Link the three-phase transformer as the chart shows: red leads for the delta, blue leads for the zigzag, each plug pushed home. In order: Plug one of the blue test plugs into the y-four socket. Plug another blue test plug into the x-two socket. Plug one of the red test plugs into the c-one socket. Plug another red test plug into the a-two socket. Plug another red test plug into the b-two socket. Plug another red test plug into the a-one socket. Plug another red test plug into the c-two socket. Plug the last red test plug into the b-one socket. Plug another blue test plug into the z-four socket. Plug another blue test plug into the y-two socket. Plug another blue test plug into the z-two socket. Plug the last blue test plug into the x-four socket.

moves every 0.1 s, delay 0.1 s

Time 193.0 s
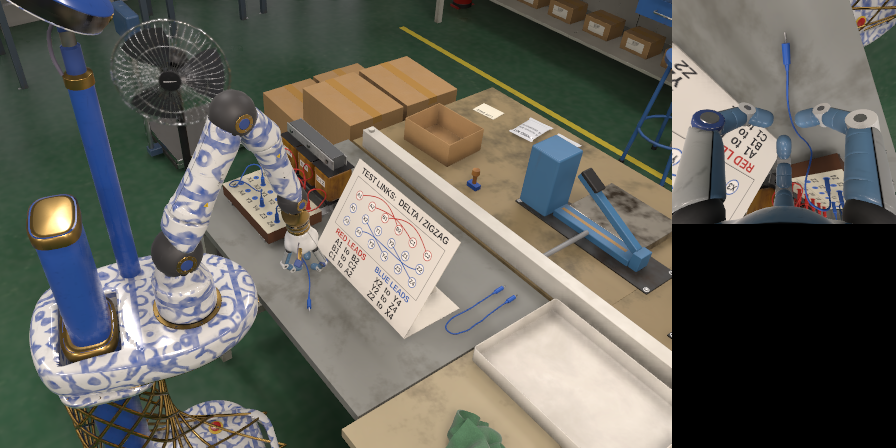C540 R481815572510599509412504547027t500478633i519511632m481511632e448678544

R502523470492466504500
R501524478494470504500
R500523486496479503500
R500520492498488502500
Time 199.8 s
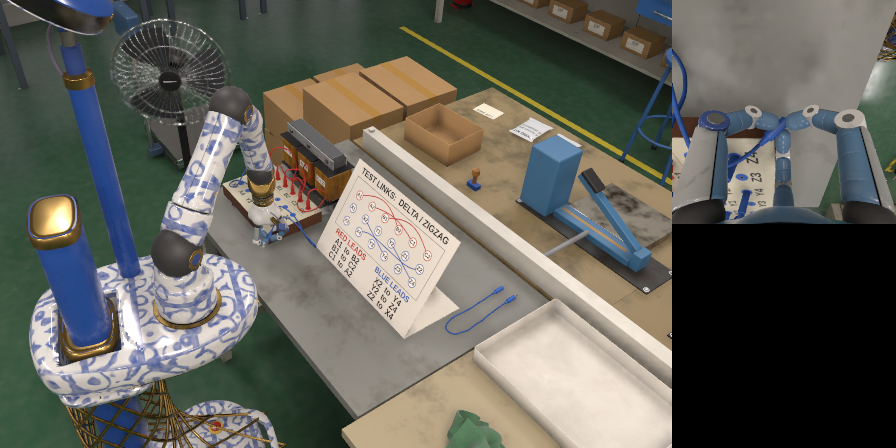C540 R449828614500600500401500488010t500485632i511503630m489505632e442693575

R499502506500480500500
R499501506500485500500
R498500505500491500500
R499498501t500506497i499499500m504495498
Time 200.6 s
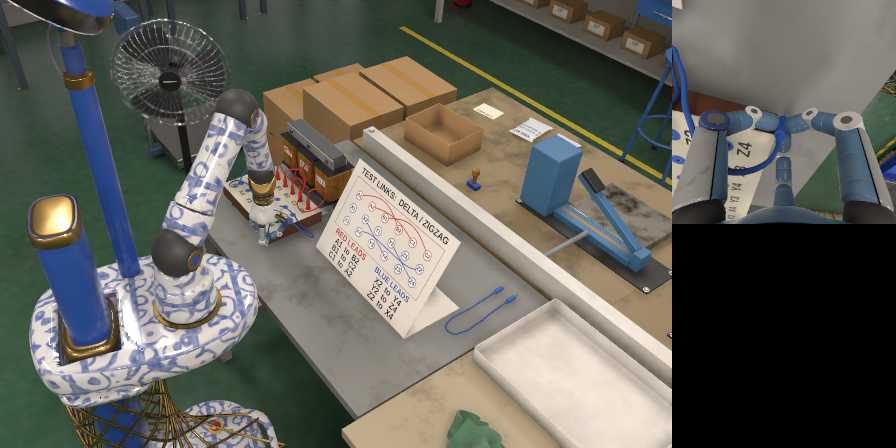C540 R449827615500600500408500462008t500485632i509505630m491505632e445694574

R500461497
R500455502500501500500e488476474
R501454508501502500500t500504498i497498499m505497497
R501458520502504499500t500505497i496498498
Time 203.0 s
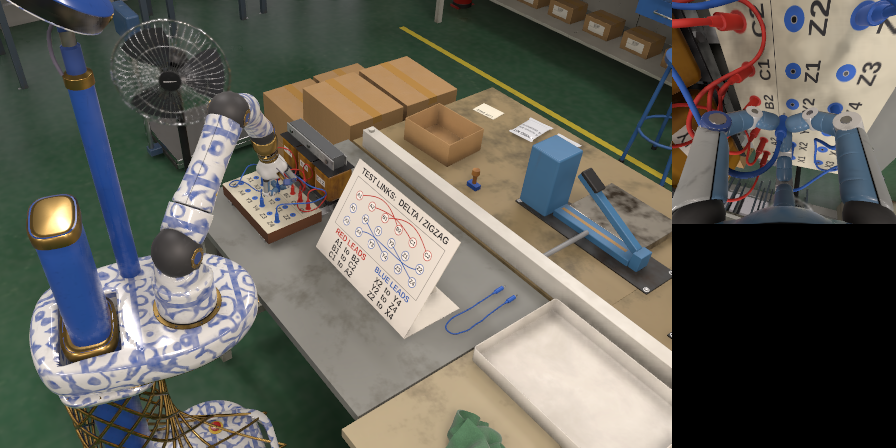C540 R454815659510597521401512494007t500486633i509505631m491506632e439701584

R500502499496500501500
R499504499491500502500e501512509
R499507499488501503500e502519513
R498508499487501504500e504522514
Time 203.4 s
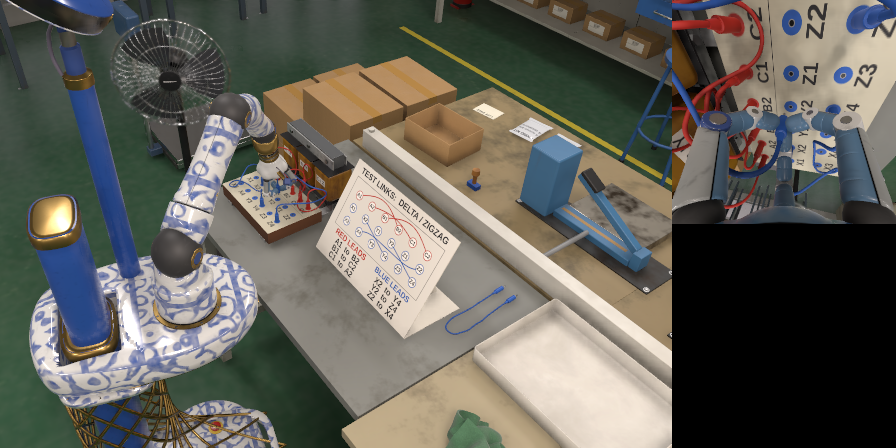C540 R454817658508599513401509494007t500486633i509505631m491506632e440706587

R499508499490500504500e505519510
R499507500495500503500
R499506499498500503500
R499503499498500504500
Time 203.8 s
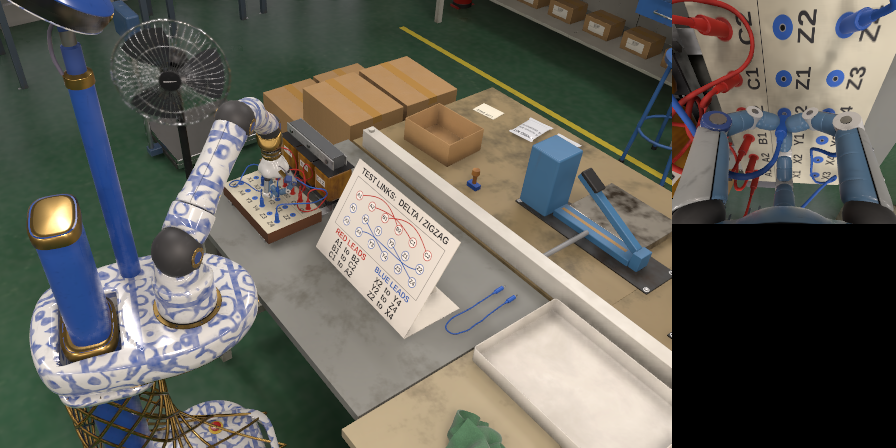C540 R453820658504600502400504493007t500486633i509505631m491506632e441711590

R500502499
Rt500504498i496498498m505496497
Rt500505497i496498497m505496496
Ri495498497m506496496
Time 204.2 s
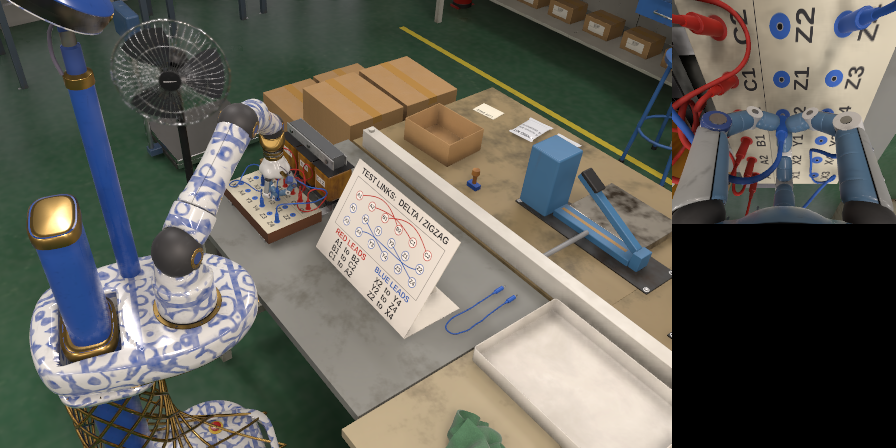C540 R453820658501600500400501493007t500486632i509505631m491506632e443713590

hold
hold
R500502500t500509495i491494493m511493491
R500503500t500514491i484490486m518489484
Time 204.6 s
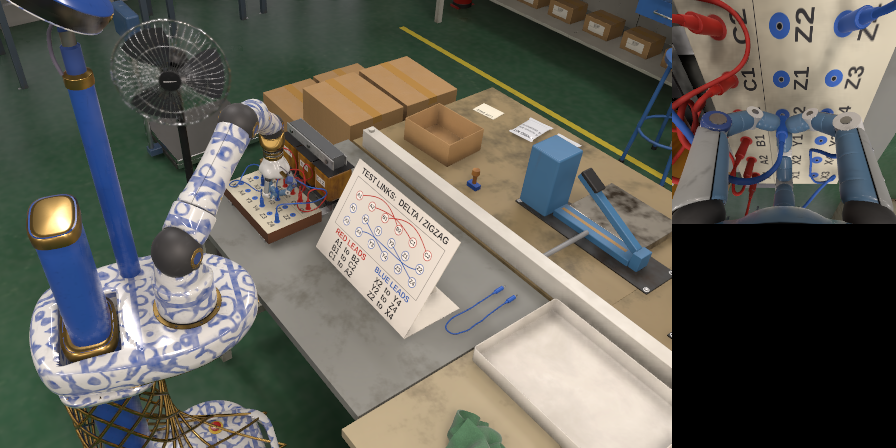C540 R453820658500600500400500493007t500486632i509506631m491506632e443713590

R500504500t500516488i481488482m521487479
R500506500t500516488
R500509499
R500509499
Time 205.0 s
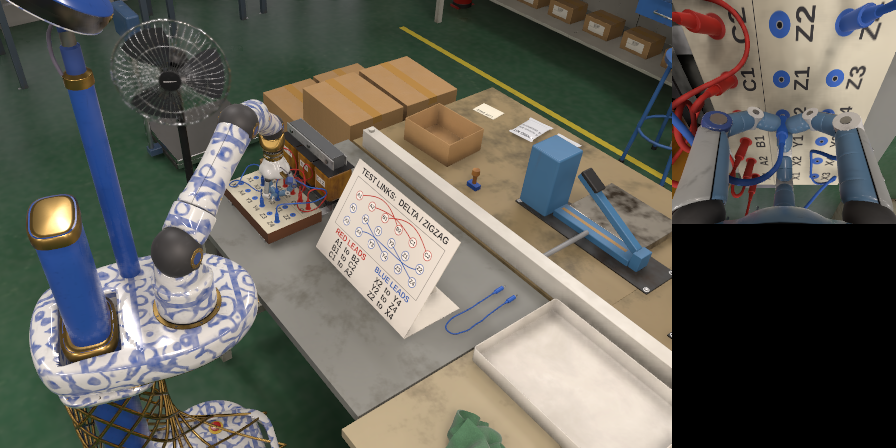C540 R453821658500600500400500493006t500487632i509506631m491506632e443713590

R500511499
R500512500
R500511500
hold
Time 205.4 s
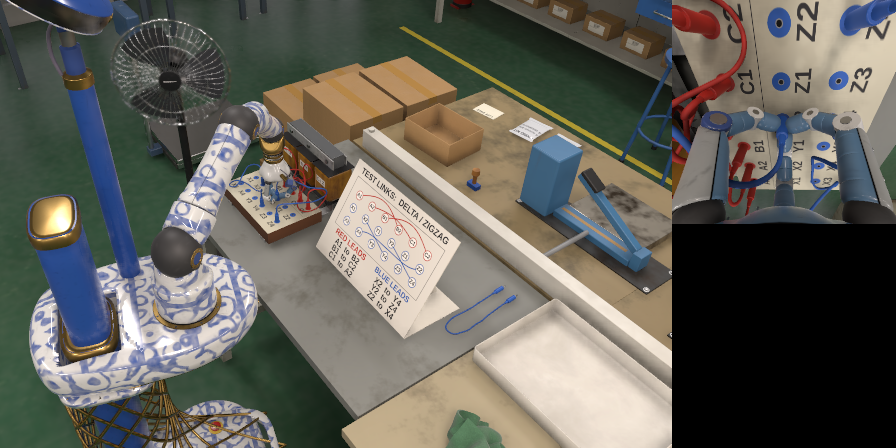C540 R453823658500600500400500493007t500487631i509506630m491506632e443715591

hold
R500508499t500509495i489493492m512493491
R500507499t500500501i499500500m501500500
R500505499t500499500i501500500m499500500
R500501500t500498500i501501500m499501500
R500495500t500498499i502501500m498501500
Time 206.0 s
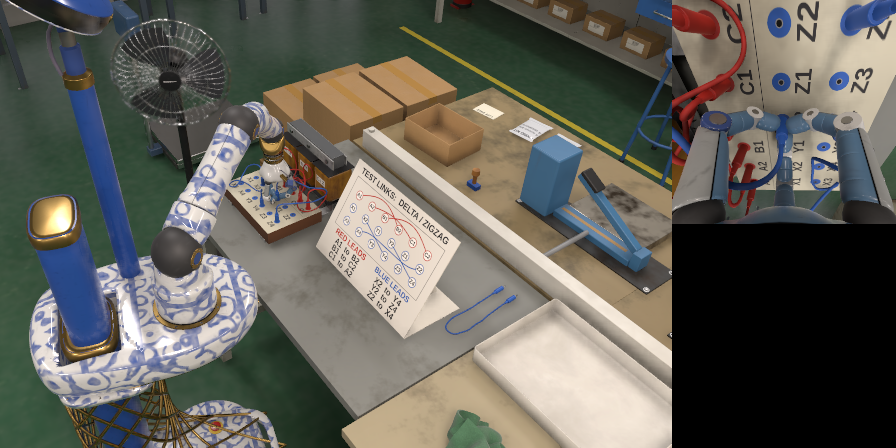C540 R453824658500600500400500493008t500486632i509506630m491507632e443715591

R500489500t500497500i503501500m498501500
R500481499t500492500i508504501m491504500
R500474499t500494501i508504502
R500467500m493503501
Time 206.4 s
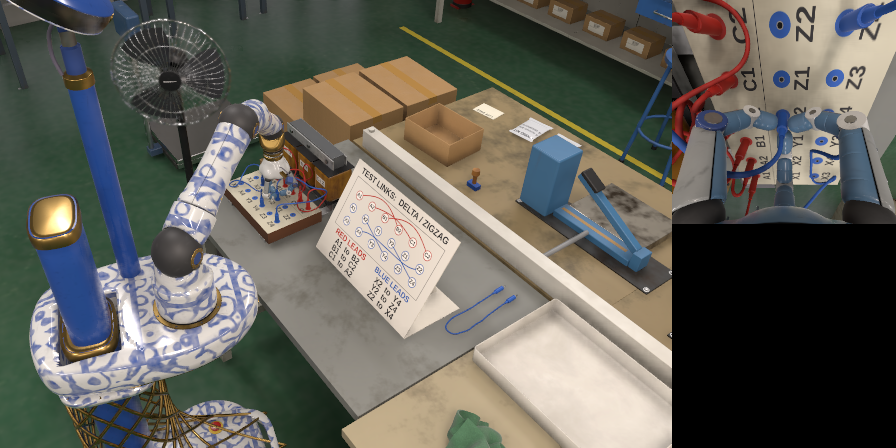C540 R453819658501600500400501493015t500482631i512508630m488508632e443712590

R500461499t500499501
R503459495501501500500
R508460489502502500500t500505500i498499500m502499500
R515465478503503499500t500506500i496498500m504498500
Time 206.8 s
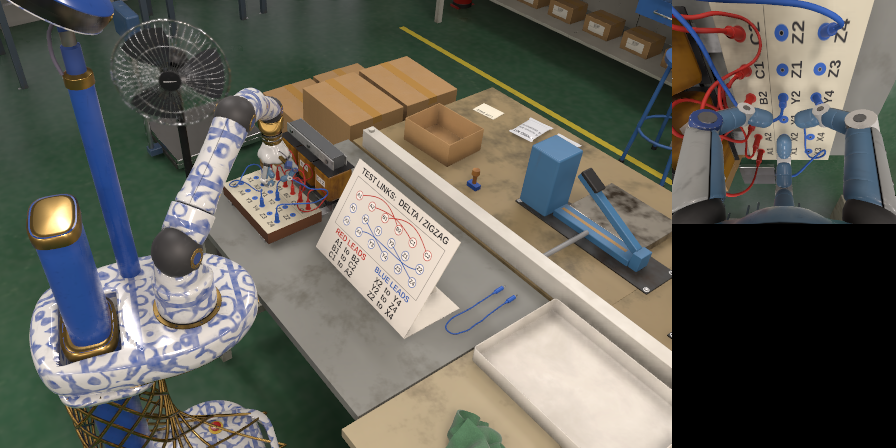C540 R454804657501600501400501494027t500478632i518511632m481511633e442704585

R522472468505504499500t500506500
R529478459507506498500i496498500m504497500
R534483452507507498500t500501499i498498499m503498498
R535487450507507498500t500506496i491494494m509494494
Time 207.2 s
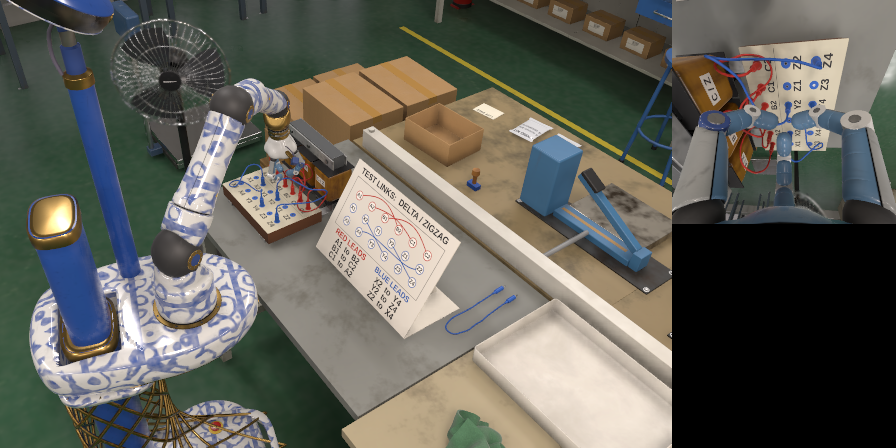C540 R462792645503600509400503500017t500484633i515509632m485509633e443690570

R536490449507507498500t500500499i499499499m502499499
R536492448506507497500t500504498i494497497m506497497
R536494448505507497500t500498503i503502504m497502504
R536496448504507497500m497502503e496487470
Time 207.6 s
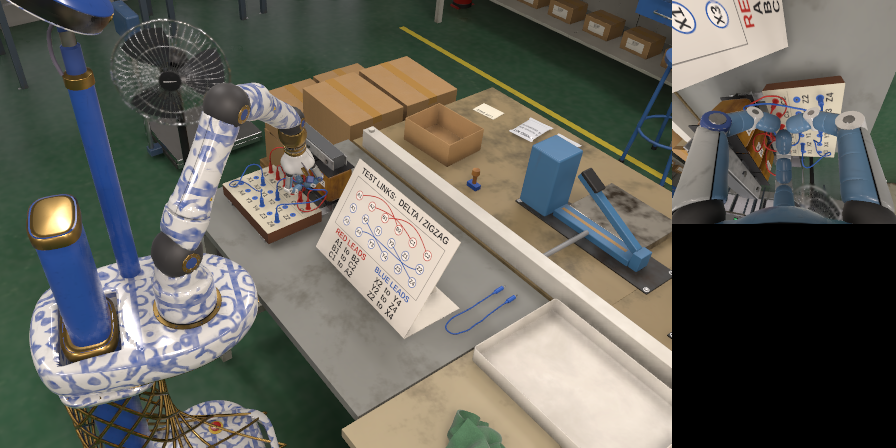C540 R479787622509598520401507512007t500487630i509506629m491505629e443677549

R536498449504507498500
R536500449503507498500i502501501
R537502449502507498500t500499500
R536504449501507499500
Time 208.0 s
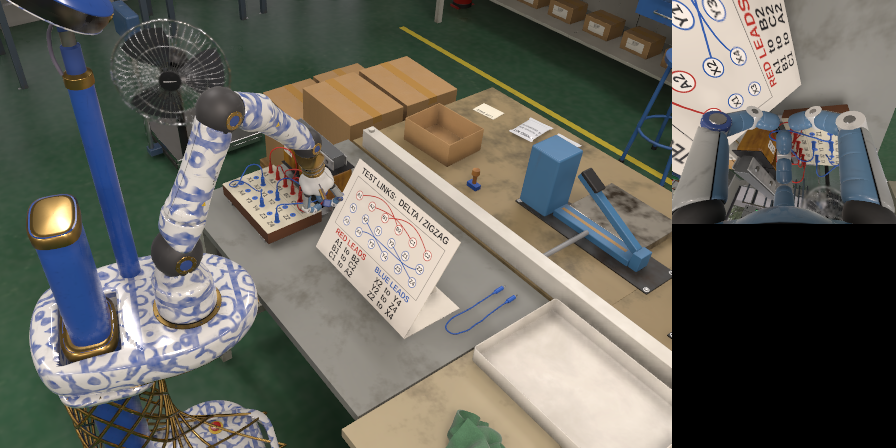C540 R492787603514596524403509521012t500486633i512507633m487507632e442674540

R536505449501507500500
R536506449501507500500
R536508449500507501500
R536510449499507502500
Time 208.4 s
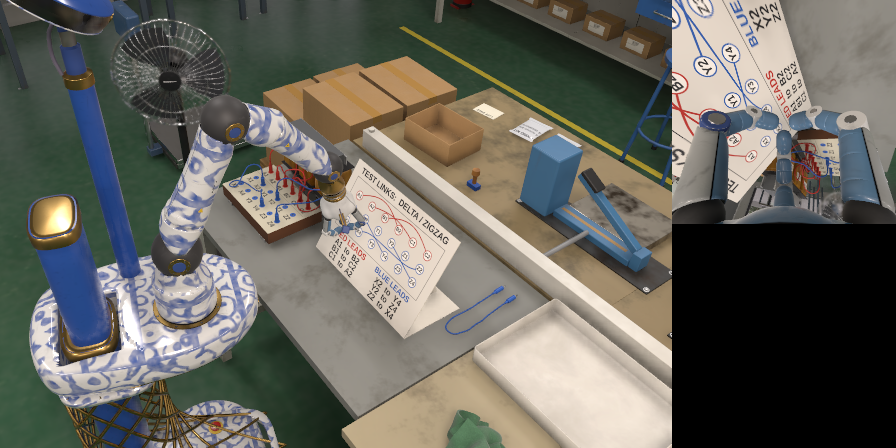C540 R509789579517595525406509532014t500485633i513508633m487507633e449675529

R536512450499507503500
R535513450499507504500e525513485
R535514451500507504500e527515485
R535517451500506505500e529519483
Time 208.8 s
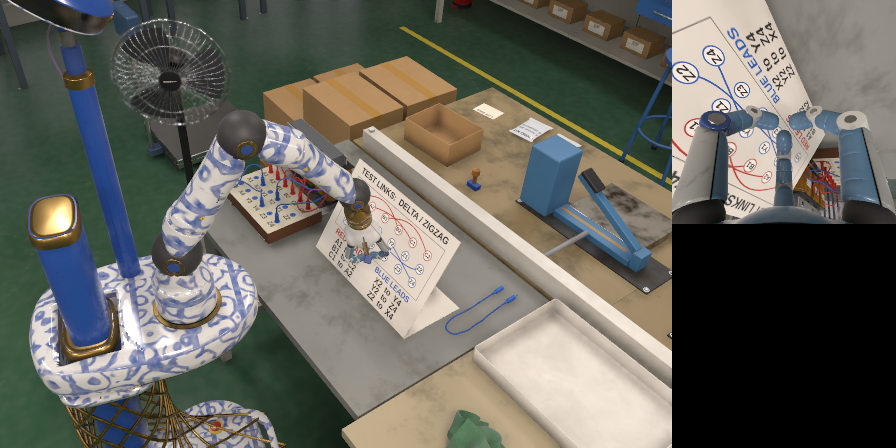C540 R522793561515596523408504540014t500485633i513508633m487507633e456678524

R535519451500506506500e532523482
R534521452500506506500
R533522454501506506500
R530522458501505506500
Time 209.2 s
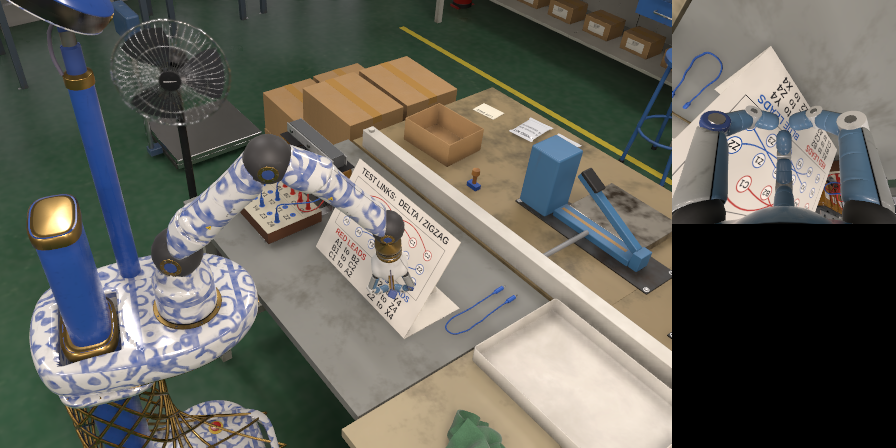C540 R536801541508597523412496547014t500485633i513508633m487507633e469688516

R526520464500505505500
R518515476500503503500
R511510484500502502500
R505504492
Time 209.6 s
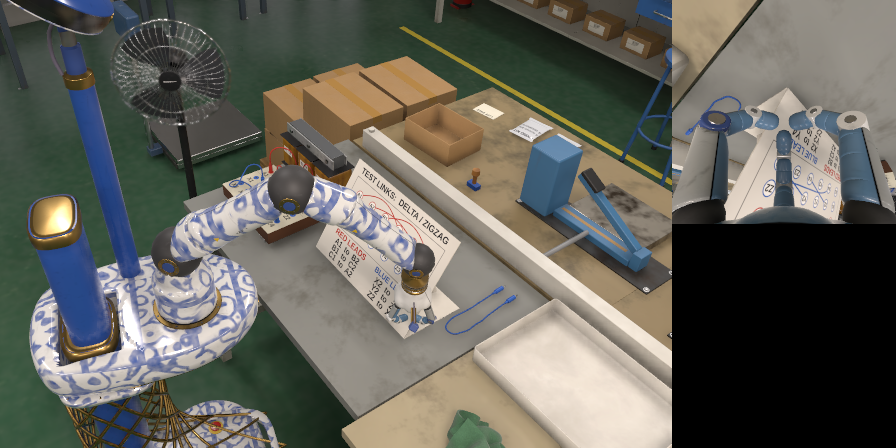C540 R547809526502597524416489553014t500485633i513507633m487507633e479700509

hold
hold
hold
hold
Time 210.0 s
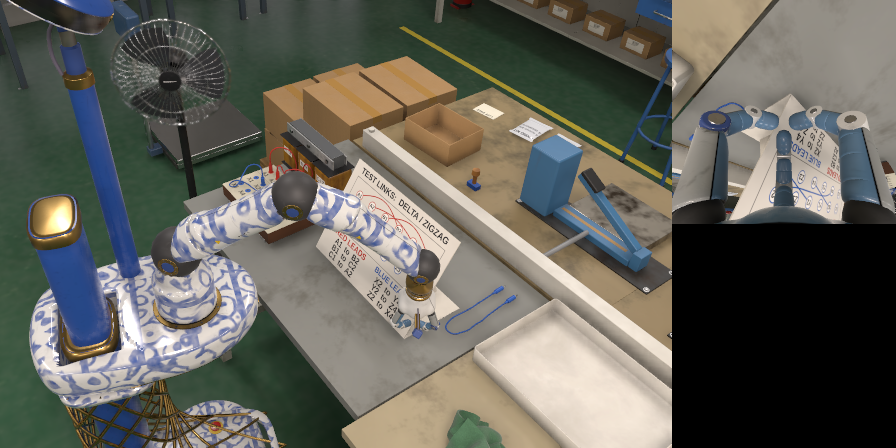C540 R548810524501597524416488553014t500485633i513507633m487507633e481702508

B506498500
B515495500
B525491500
B531489500
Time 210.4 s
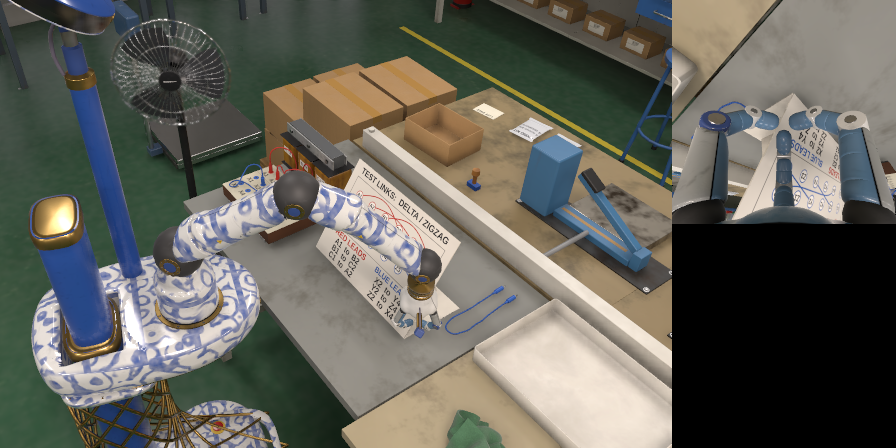C540 R550810524502597524416488554014t500485633i513508633m487507633e483701508

B533489500
B529490500
B522492500
B512495500
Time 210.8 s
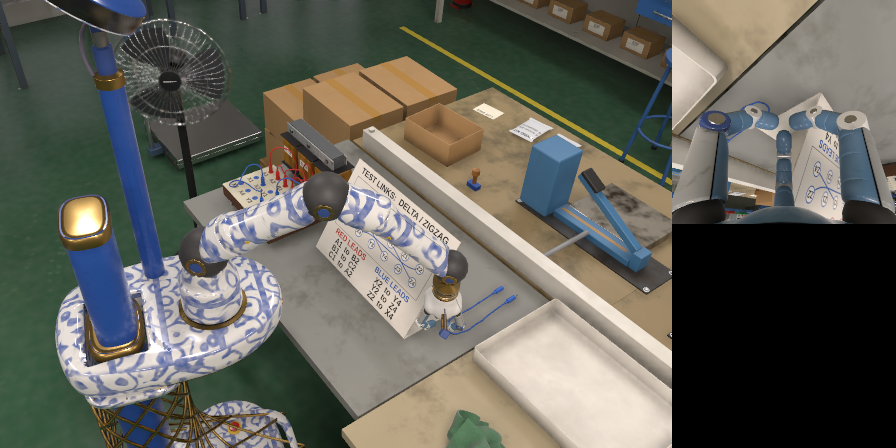C540 R564810524501597524416488554014t500485633i513507633m487507633e497701507

R499499500
hold
hold
hold
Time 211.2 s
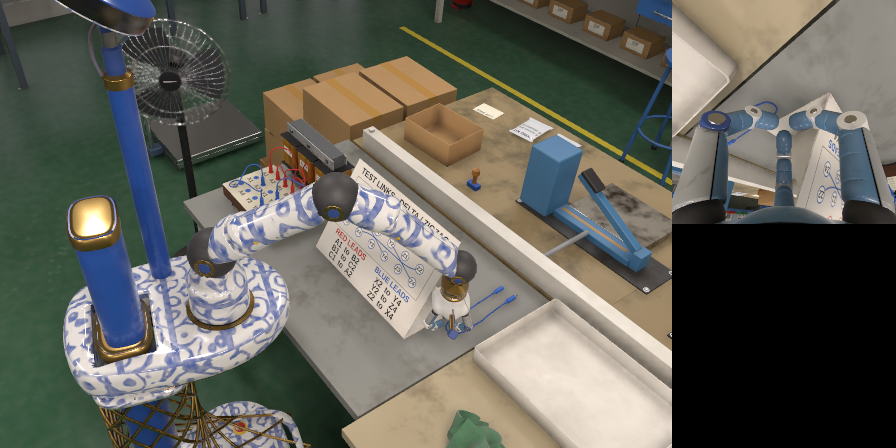C540 R567810524501597524416488553014t500485633i513507633m487507633e500702507

R503502504
R507505509
R514509516
R519512522
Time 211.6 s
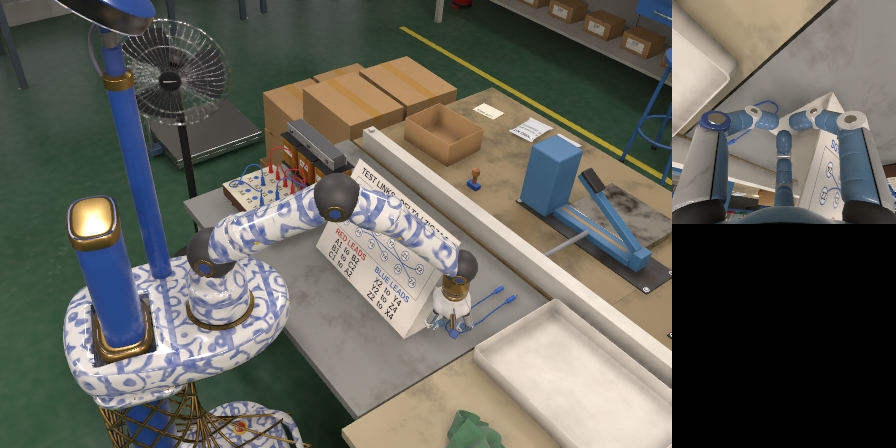C540 R569811525501597524416488554014t500485633i513508633m487507633e501703508

R521515526
R521516527
R518517525501500499500
R513517520
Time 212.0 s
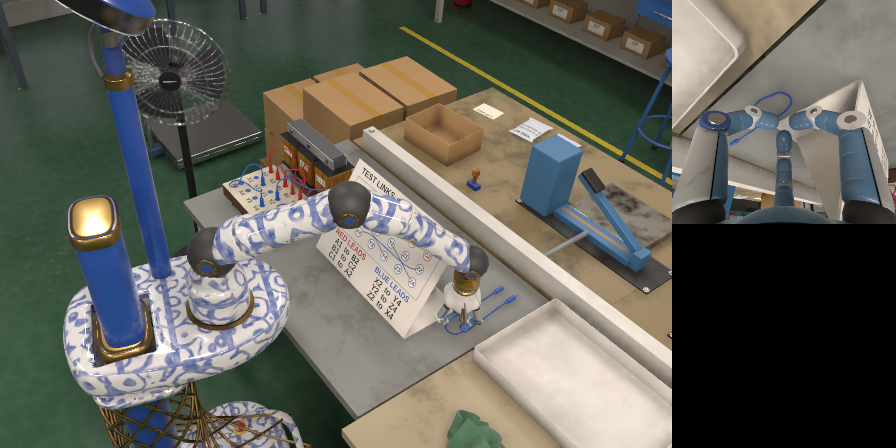C540 R577817535500597524416487553014t500485633i513508633m487507633e508712513

R508518516
R504518513
R503518512
R502516510
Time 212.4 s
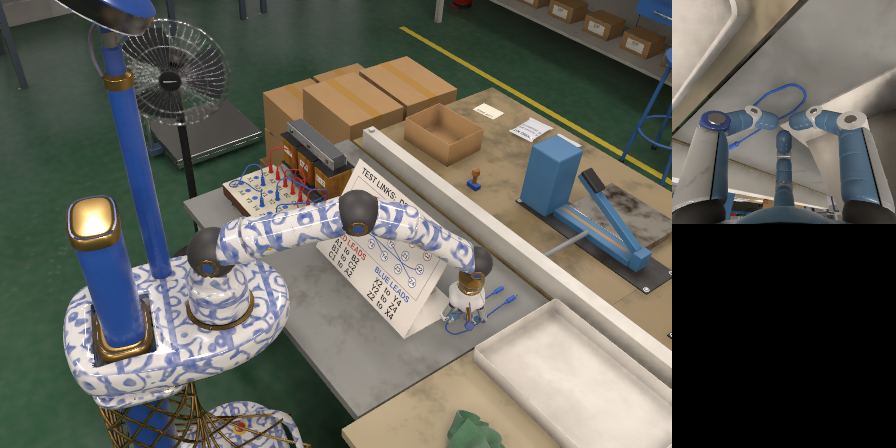C540 R581824542501597524416487553014t500485633i513508633m487507633e512720517

R502512508
R501508506
hold
R500501501
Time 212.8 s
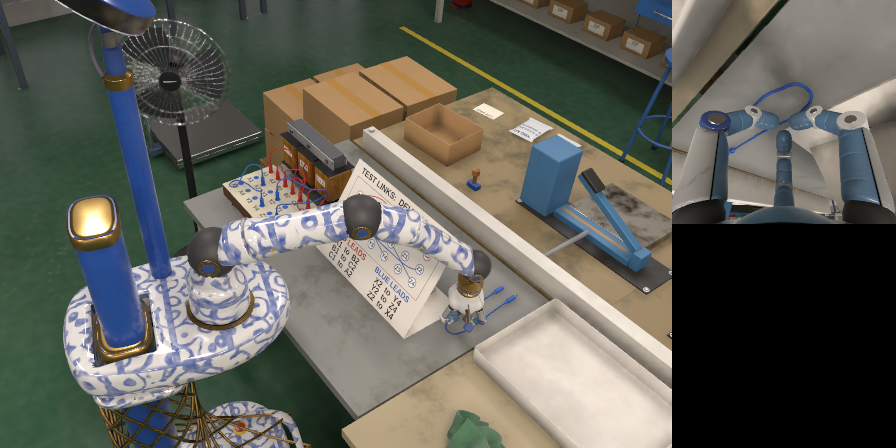C540 R582830546501597524416488554014t500485633i513508633m487507633e513725519

hold
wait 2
R500503500
R500506501
R500511502
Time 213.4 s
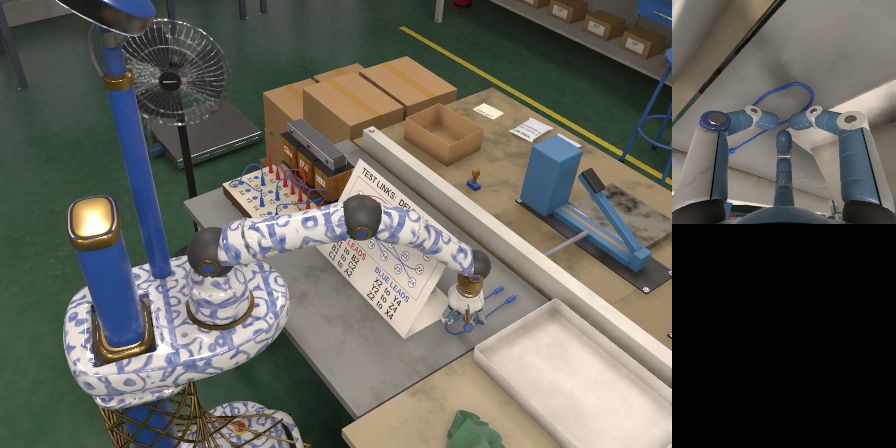C540 R582831546501597524416488554014t500485633i513508633m487507633e514726519

R500513502
R500511502
R500508502
R500504501
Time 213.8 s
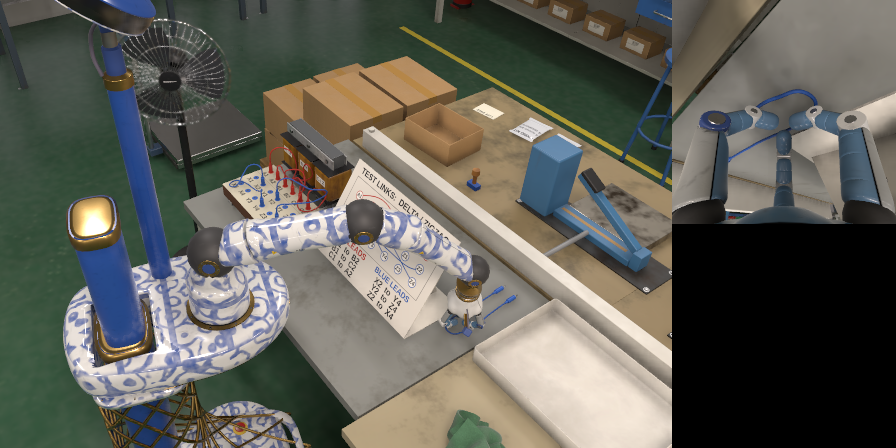C540 R582835547501597524416487554014t500485633i513508633m487507633e515729520

hold
hold
hold
R499500499
R498501497
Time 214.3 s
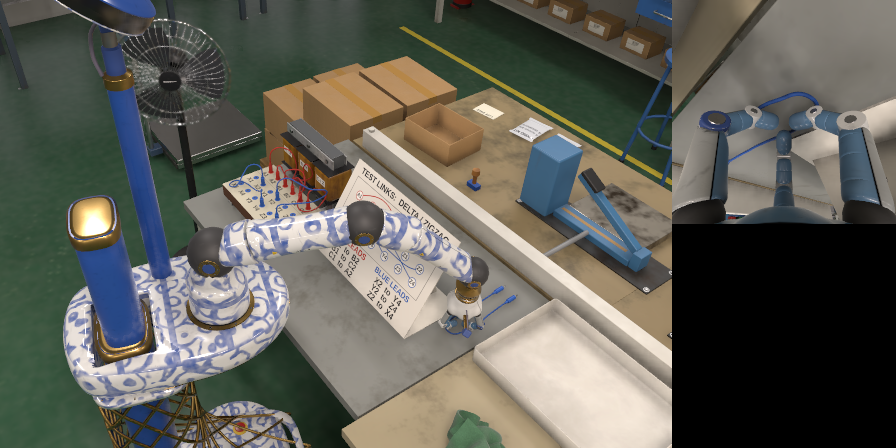C540 R582837547501597524416488554014t500485633i513508633m487507633e515729520

R495501494
R491501490
R488501486500501500500
R486501483
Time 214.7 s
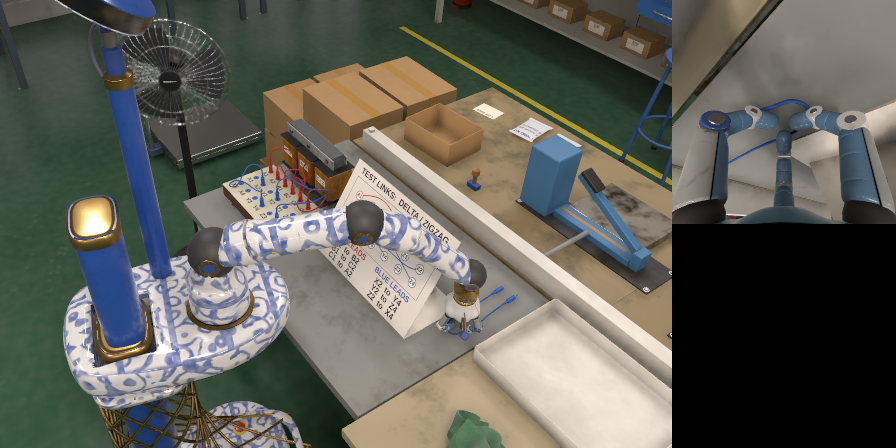C540 R580837545502597525417488554014t500485633i513508633m487507633e514727518

R484501480499502500500
R482502479499503500500
R480502477499504501500t500497500i504502501m497502500
R479503476500505501500t500496500i505502501
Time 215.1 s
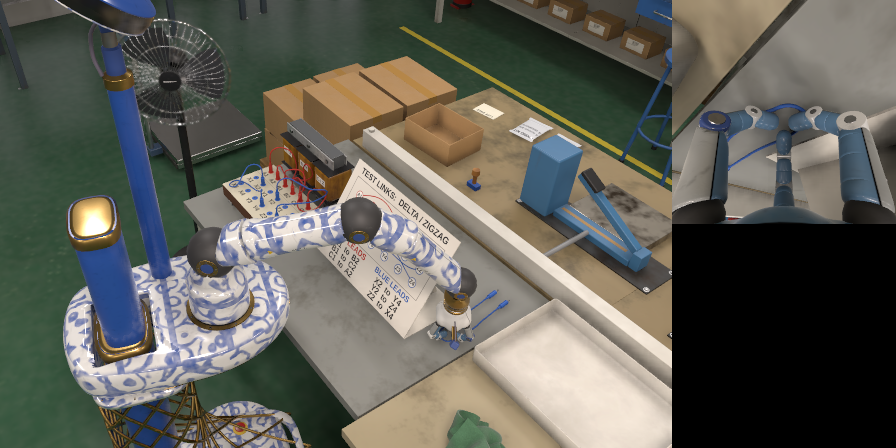C540 R573837537503597524418489556013t500485633i512507632m487507633e512721513

R477504476499506501500t500493500i508504501m495503500
R475505476499507501500t500492501i510504501m495502500
R473505477498508501500t500492501i510505502
R472505476498509501500t500492502i510505503m498501500
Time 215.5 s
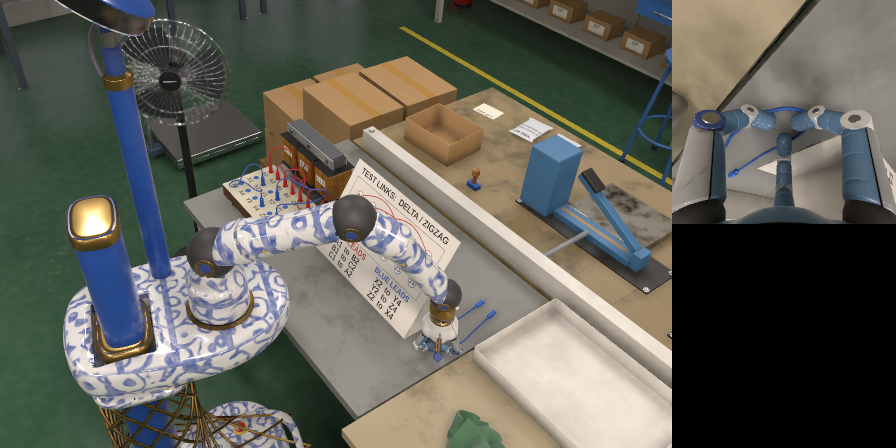C540 R564838528504597522423489563021t500481631i515509630m483510633e508715507

R471505477498509501500t500493503i509506504
R471506477499509501500t500494504i509506505
R471506477499508502500t500494505i510507506
R471506477499507502500i510507507
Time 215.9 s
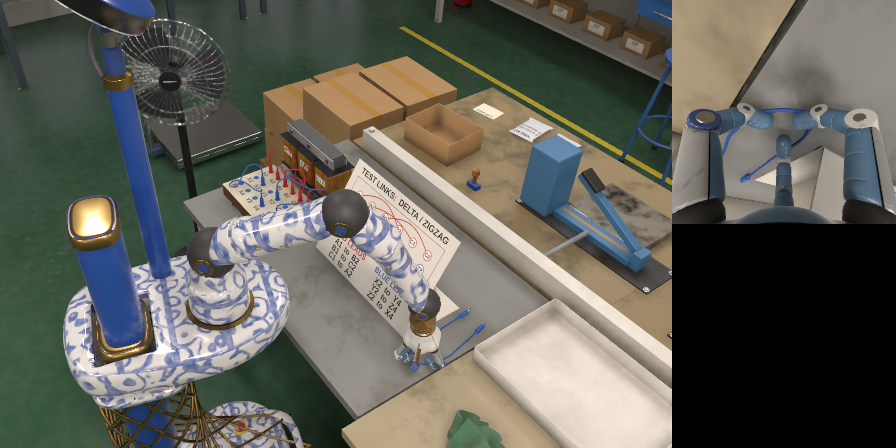C540 R553838519507598519432491572025t500478629i517509629m481511633e504709503

R471507477499506502500t500498503i504503504m502499499
R470507477499504502500t500501501i499500501m505497497
R470507477499503502500t500503500i497498500m507496496
R471506478499503502500
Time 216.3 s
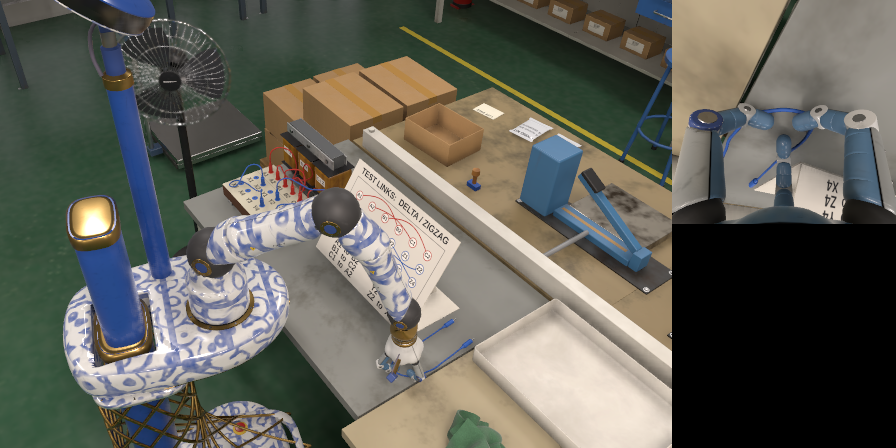C540 R542838509507599515438492578023t500480629i515510629m482510632e500704498

R472506479t500501502i501499502m503499499
R473505480500501501500t500499503i503500503m500500501
R474505481500501501500t500498504i504501504m499501502
R475505482
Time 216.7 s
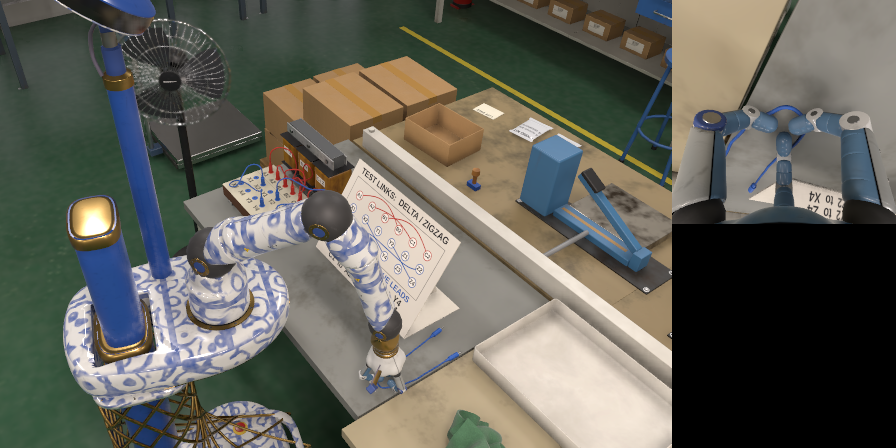C540 R531839501507599513440493580014t500484628i511508628m487507629e495701492

R477505484m499501502
R479505485500500501500i505501504
R484505488
R489504492
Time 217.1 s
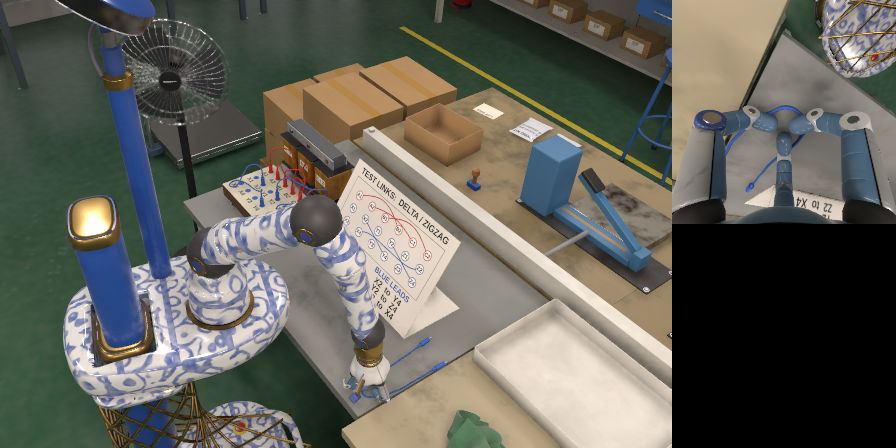C540 R522839494507599512440494580015t500484629i511509628m486508631e491700486

R493504495m499500501
hold
Rt500498503
hold
